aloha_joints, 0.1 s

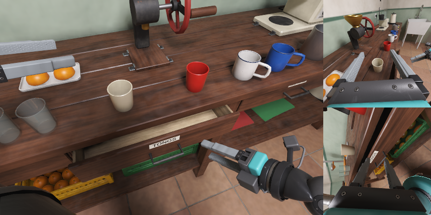R joints -5 26 -18 129 -123 64 44, 325 6 137, 34 78 -53, -2 -56 -83, 43. L joints -21 25 79 141 -76 84 -20, 265 334 370, 90 -37 -25, -37 -93 4, 80. Torso joints 219. Camera 81 33 544, 60 28 -75, 42 -91 0
[-0.362, 0.445, 1.379, 2.459, -1.333, 1.459, -0.346, 1.00, -0.079, 0.457, -0.316, 2.259, -2.147, 1.125, 0.768, 0.53, 0.219]

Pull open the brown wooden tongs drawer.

[-0.361, 0.445, 1.379, 2.459, -1.333, 1.459, -0.346, 1.00, -0.125, 0.375, -0.362, 2.257, -2.279, 1.159, 0.921, 0.49, 0.219]
